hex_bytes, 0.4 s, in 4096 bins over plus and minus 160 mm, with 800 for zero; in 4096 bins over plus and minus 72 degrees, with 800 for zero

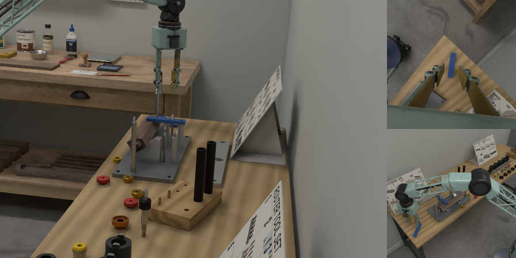R -74 564 2295, 0 100 -2, 89 1 45, 48. Camera 1558, 2 30 95, 100 -6 0

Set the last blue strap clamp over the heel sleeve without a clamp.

833812B728068077F1BA1
